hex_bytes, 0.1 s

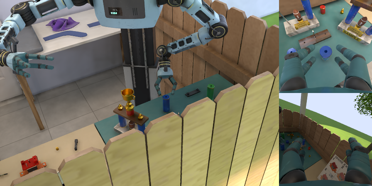R -421 538 875, 93 7 -37, -32 -35 -88, 112, tips 19 -66 131, 19 66 131, -19 66 131, -19 -66 131. L 71 918 1144, -1 70 -71, -100 -1 1, 52, tips 19 34 131, 19 -34 131, -19 -34 131, -19 34 131. Base. Camera 1035, -5 62 78, 100 8 0

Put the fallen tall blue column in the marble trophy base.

800800800800800800000800800800800800800800800800800800800800800800800800800887800800800800800800800800800800800800800800800
